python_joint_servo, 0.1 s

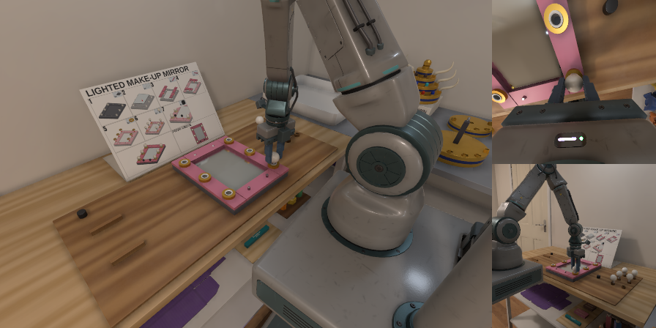R joints 2 33 -29 134 45 22 126, 380 -162 73, 1 0 -100, -25 -97 0, 33. Torso joints 541. Base. Camera 19 410 534, 52 -62 -59, -77 -64 0
arm.servo_j([0.028, 0.581, -0.500, 2.334, 0.786, 0.382, 2.196])
arm.gripper.move(0.033)
torso.move(0.541)
base.move(0.000, 0.000, 0.000)

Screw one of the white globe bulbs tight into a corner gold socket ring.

arm.servo_j([-0.075, 0.624, -0.624, 2.329, 0.925, 0.447, 2.568])
arm.gripper.move(0.030)
